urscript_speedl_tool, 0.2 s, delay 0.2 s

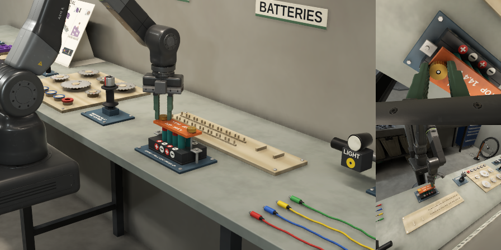R -68 587 1727, -1 100 0, 99 0 -16, 24. Camera 693, 0 34 94, 100 -1 0

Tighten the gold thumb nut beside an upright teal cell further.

speedl(in_tool([0.000, 0.000, 0.000, 0.00, 0.00, 0.00]), a=5)
rq_move(164)
